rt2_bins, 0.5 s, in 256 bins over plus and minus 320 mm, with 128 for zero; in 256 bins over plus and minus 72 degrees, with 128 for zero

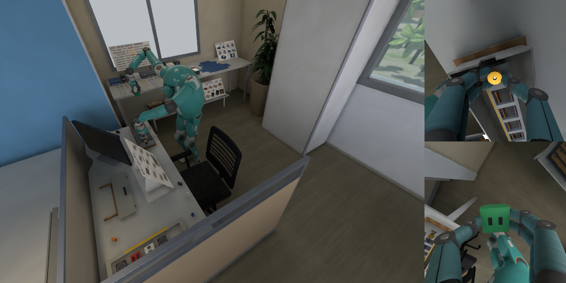R 246 -469 959, 0 -1 -100, -90 -43 1, 42, tips 0 -29 145, 12 29 146, -12 29 146. L 543 125 801, 1 1 -100, 81 -58 0, 13, tips 0 17 145, 12 -15 147, -12 -11 146. Base. Camera 979 1378 1815, -54 -53 -66, -68 73 -3

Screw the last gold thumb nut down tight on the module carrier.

0 128 128 128 128 128 128 201 128 128 128 128 128 128 128 128 128 128 128 128 128 128 128 202 128 134 130 128 120 129 128 121 129 128 128 128
